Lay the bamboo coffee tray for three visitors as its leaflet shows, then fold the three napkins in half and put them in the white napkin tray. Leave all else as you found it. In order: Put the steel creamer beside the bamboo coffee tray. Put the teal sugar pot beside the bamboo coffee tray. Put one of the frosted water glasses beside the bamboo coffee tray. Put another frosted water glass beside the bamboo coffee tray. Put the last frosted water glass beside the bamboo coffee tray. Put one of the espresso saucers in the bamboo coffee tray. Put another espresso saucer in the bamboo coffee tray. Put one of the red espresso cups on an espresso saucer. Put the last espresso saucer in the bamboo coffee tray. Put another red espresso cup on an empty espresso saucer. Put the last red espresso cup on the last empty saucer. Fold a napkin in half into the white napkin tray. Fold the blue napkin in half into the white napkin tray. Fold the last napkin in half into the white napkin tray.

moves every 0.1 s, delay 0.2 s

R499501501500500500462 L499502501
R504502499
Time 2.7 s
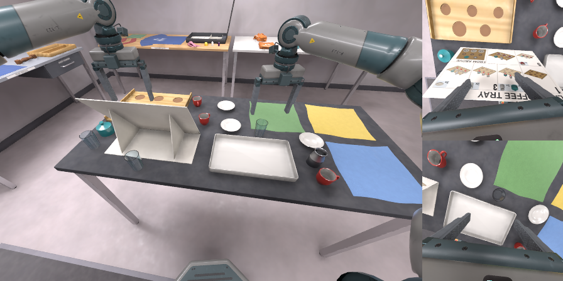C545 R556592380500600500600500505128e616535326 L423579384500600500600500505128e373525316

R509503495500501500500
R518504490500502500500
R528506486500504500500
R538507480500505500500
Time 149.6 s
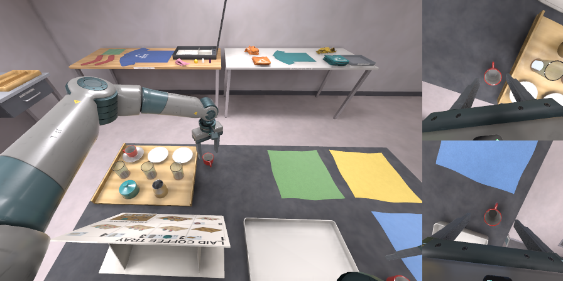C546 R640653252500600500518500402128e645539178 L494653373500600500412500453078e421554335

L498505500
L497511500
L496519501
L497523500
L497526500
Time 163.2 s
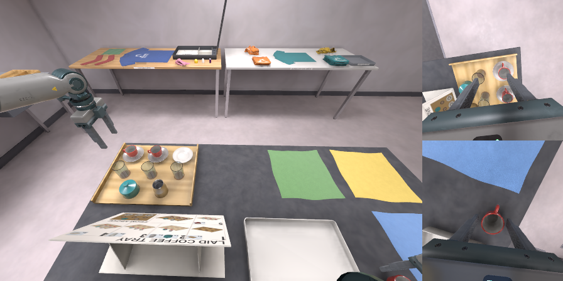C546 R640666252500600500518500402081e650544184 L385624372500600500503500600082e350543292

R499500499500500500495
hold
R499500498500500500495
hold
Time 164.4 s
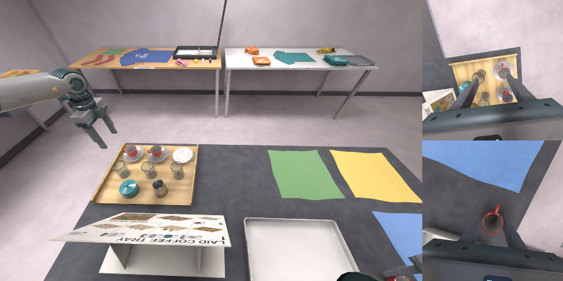C546 R640666252500600500518500402057e650544184 L385624372500600500503500600082e350543292

R499489499500501500500e502499504
R498476500500503500500e498495497
R497459504500505500500e495490493
R493450511500508500500e497490497
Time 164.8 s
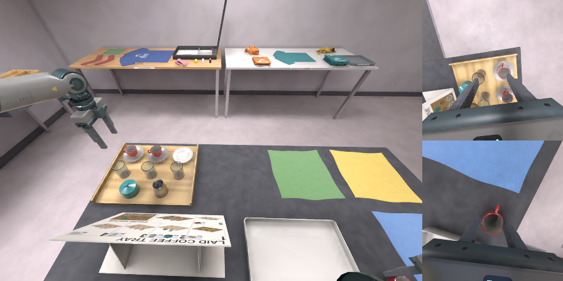C546 R640665252500600500517500402057e650544184 L385624372500600500503500600082e350543292

R489454523500514500500
R484466536500520500500
R481479548500524500500
R477488557500526500500e532523561
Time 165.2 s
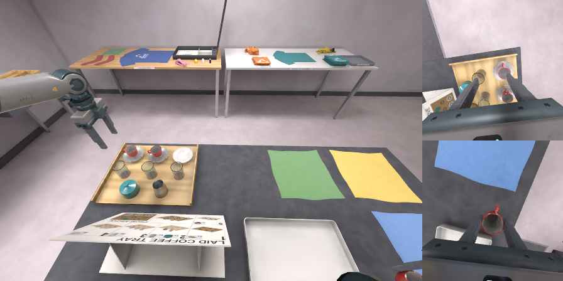C546 R639652255500600500510500400057e647541180 L385625372500600500503500600082e350544292

R476492561500526500500e532526571
R474493562500526500500e529527577
R473493562500526500500
R472493562501527499500
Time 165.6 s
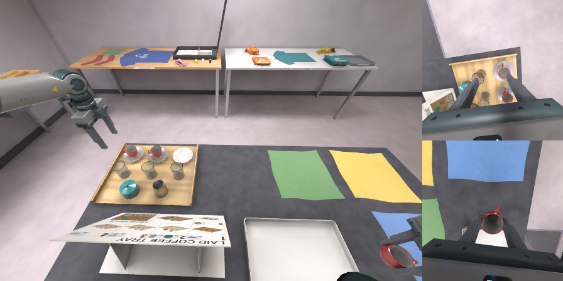C546 R633647271500600500483500401057e655546194 L385625372500600500503500600082e350544292

R470493562501527499500
R467494561501527500500
R462494560501527500500
R458495558501527500500
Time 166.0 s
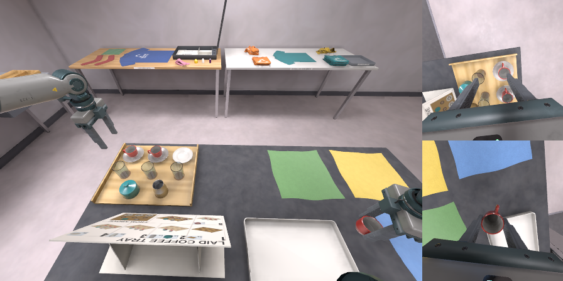C546 R625645290500600500456500410057e662552217 L385625371500600500503500600082e350544292

R453495557501527500500
R450496554501527500500
R449496550501526500500
R449496545501526500500e481506580
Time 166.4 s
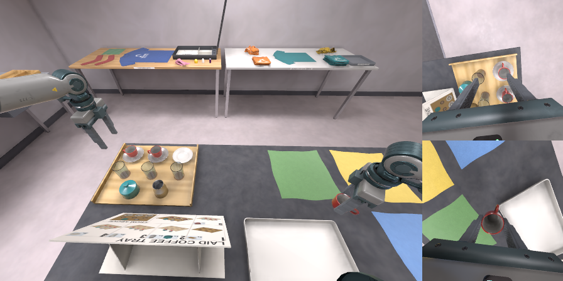C546 R613644309500600500432500427057e663555242 L385625371500600500503500600082e350543291

R449497540500527500500
R448497537500527500500
R446497536500527500500
R447497534501525500500
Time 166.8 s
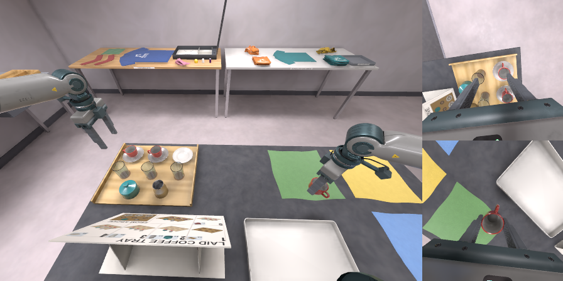C546 R598642324500600500414500448057e658557266 L385625371500600500503500600082e350543291

R459498524501519500500
R475499513
hold
hold
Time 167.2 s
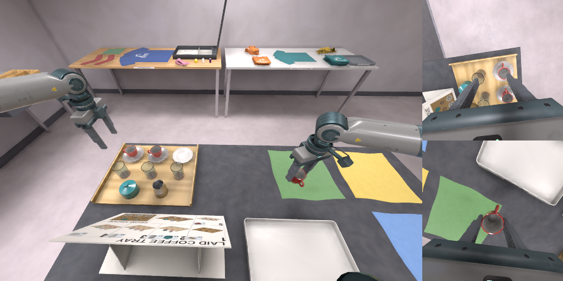C546 R582642335501600500404501473057e650559286 L385625371500600500503500600082e350543291

hold
hold
R480499510500508500500
R461499520500516500500
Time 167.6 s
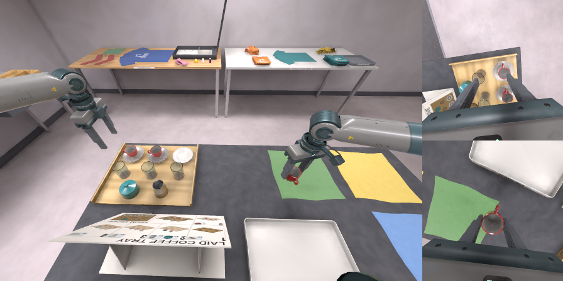C546 R580642336500600500403500477057e649559288 L385624371500600500503500600082e350543291

R443498529500523500500e459504557
R434499532500526500500
R431498532500526500500
R430498531500526500500
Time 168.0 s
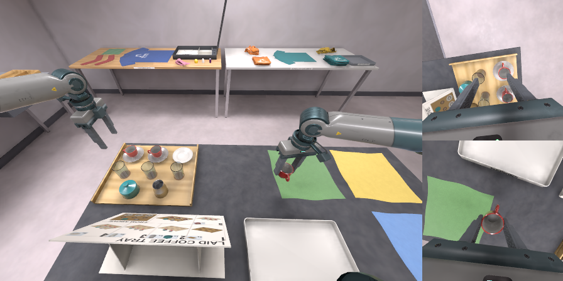C546 R572642341500600500401500490057e643560297 L385624371500600500503500600082e350543291

R430498531501526500500
R430498531501527501500e439506548
R430499531501527501500
R430499531501527501500
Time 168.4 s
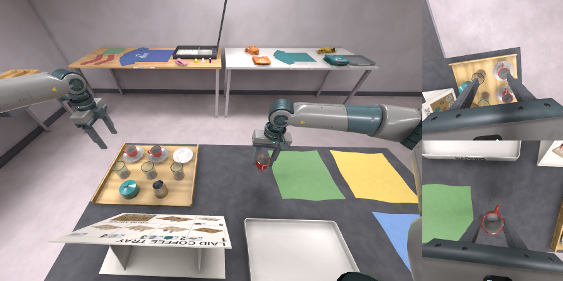C546 R551641351501600500402501518057e626561315 L385625371500600500503500600082e350543291

R430499531501527500500
R430499530501527500500
R430499529501526500500
R431500527501526500500
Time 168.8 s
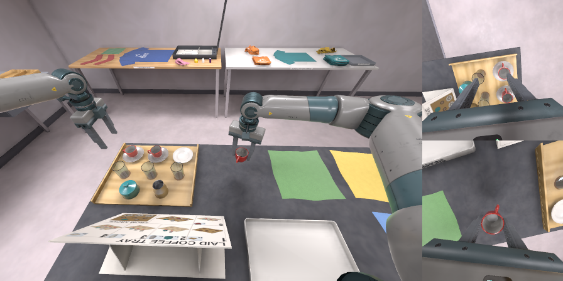C546 R530641361500600500411500546057e607562328 L385625371500600500503500600082e350543290

R431501524501526500500
R430501522501527500500
R429502519501527501500
R429502517501527501500
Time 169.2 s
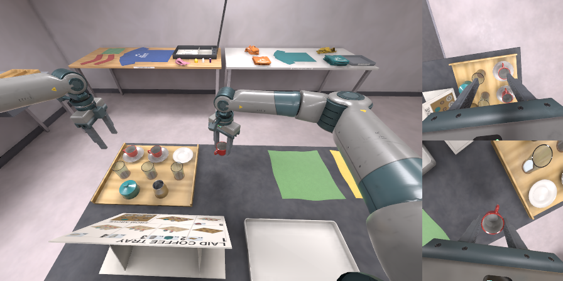C546 R509641370501600499428501569057e585564337 L385625371500600500503500600082e350543290

R430503514501526500500
R430504513501526500500
R432506511501526500500
R435508510501526500500
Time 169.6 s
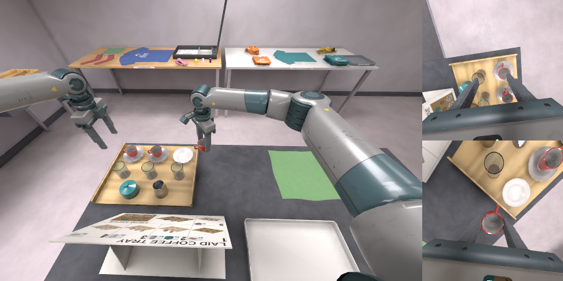C546 R487642377500600499451501587057e563566340 L386625371500600500503500600082e350543290

R445517507501522500500
R457526505501517500500
R473532503501511500500
R487532501
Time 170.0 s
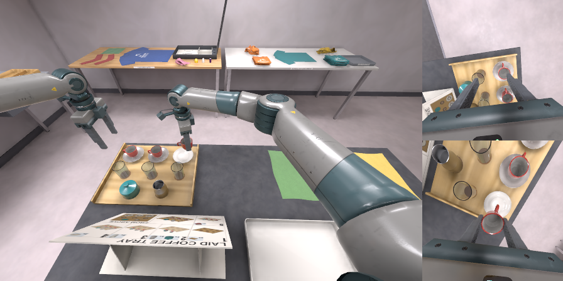C546 R467644380500600499476501597057e540568339 L386625371500600500503500600082e351543290

R496523500501503501500
R500513499
hold
hold
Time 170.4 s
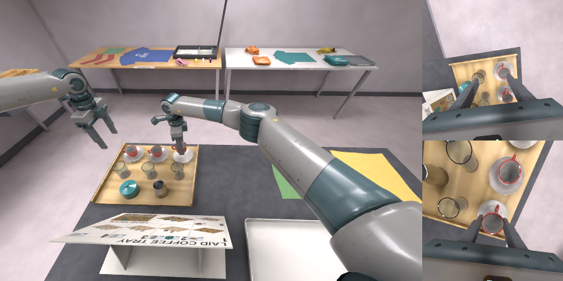C546 R460654381500600500485501599057e532573336 L386625371500600500503500600082e351543290

R499500498
hold
R499500498
R499503498
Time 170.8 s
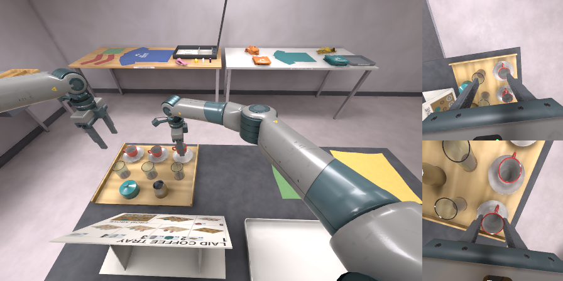C546 R460655382500600500486500599057e532574336 L386624371500600500503500600082e351543290

R500507498
R500511498
R499513498
R499514498
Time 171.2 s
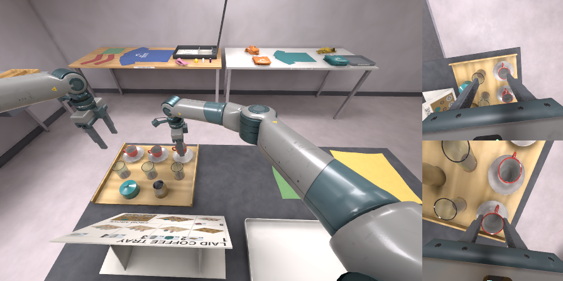C546 R460656382500600500486500599057e532575336 L386625371500600500503500600082e351543290

R499513498
R499511498
R500508498
R500505498
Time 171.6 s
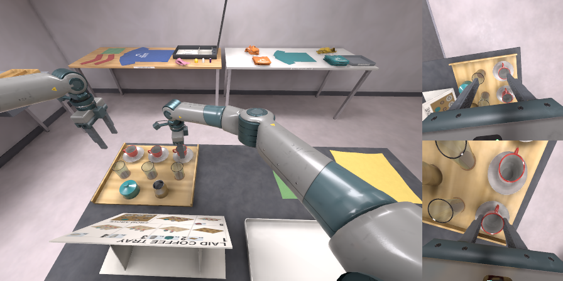C546 R460660382500600500486500599057e531577335 L386625371500600500503500600082e351543290

hold
hold
hold
R499500498500500499525
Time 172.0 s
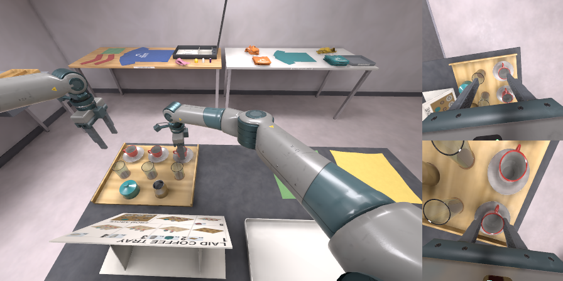C546 R460663382500600500486500599057e530578335 L386625371500600500503500600082e351543290

hold
R499500498
R500500498500500500500
hold
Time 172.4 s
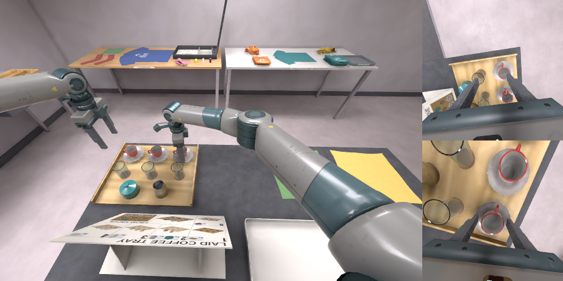C546 R460663382500600500486500599082e530578335 L386625371500600500503500600082e351543290

hold
hold
hold
R499492498
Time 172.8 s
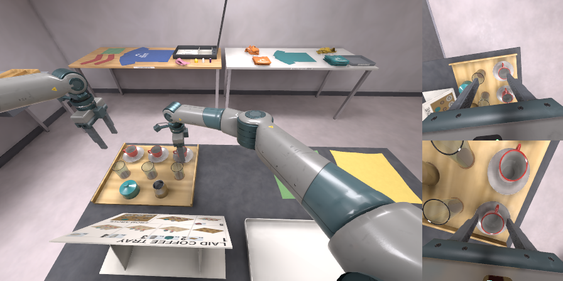C546 R460663382500600500486500599082e530578335 L386625371500600500503500600082e351543291

R499484498500499500500
R499472498
R500463498500498500500
R503453498500497500500
R506448498500495500500
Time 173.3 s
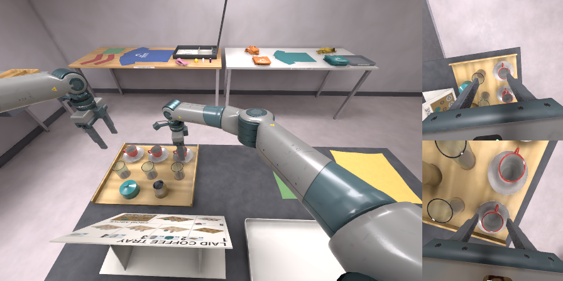C546 R460659382500600500485500599082e531576335 L386625371500600500503500600082e351543290

R508457499500489500500
R508470499500483500500
R508483499500477500500
R508489499500475499500
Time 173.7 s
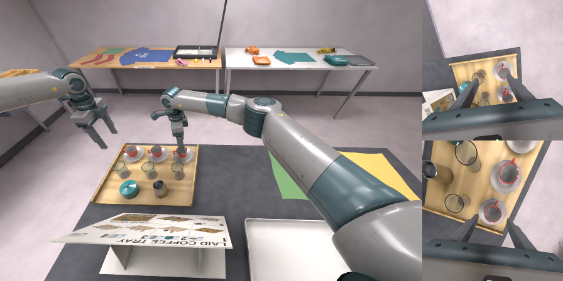C546 R462645382500600500480500598082e535568338 L386625371500600500503500600082e351543290

R509491498500473499500
R509492498500473499500
R510492498500473500500
R511493499500473500500
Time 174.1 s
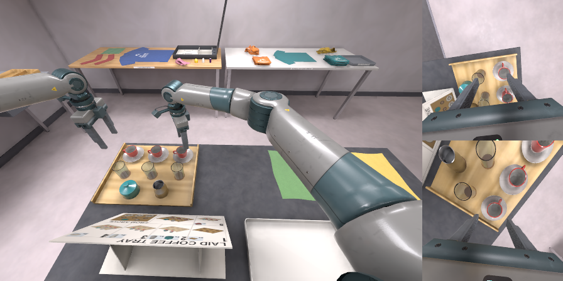C546 R464640382500600500456500590082e538565339 L386625371500600500503500600082e351543290

R512493499500474500500
R512493499500474500500
R512494499500474500500
R512494499500473500500
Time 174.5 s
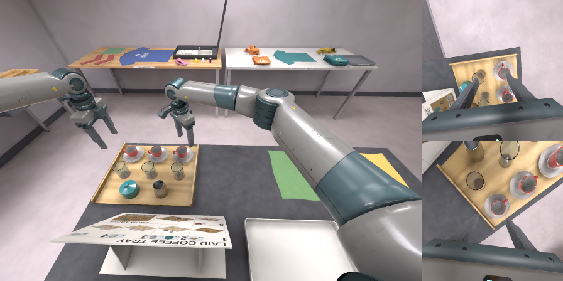C546 R468637382500600500432500573082e542563340 L386625371500600500503500600082e351543290

R512494499500473500500
R513494499500473500500
R513494499500473500500
R513494499500473500500
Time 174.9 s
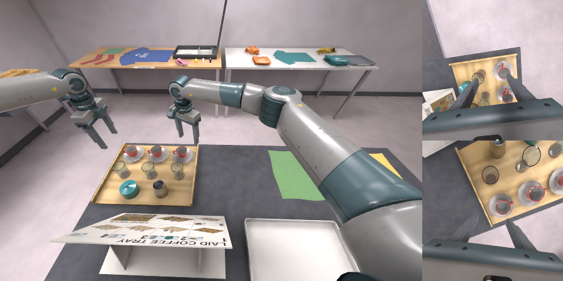C546 R472636382500600500414500551082e546562340 L386625371500600500503500600082e351543290

R513495499500474500500
R512495499500475500500
R509497499500482499500
hold
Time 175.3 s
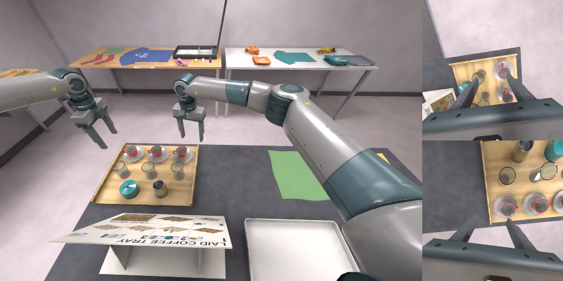C546 R476634382500600500403500524082e551561341 L386625371500600500503500600082e351543290

hold
hold
R499500498500499500500
hold
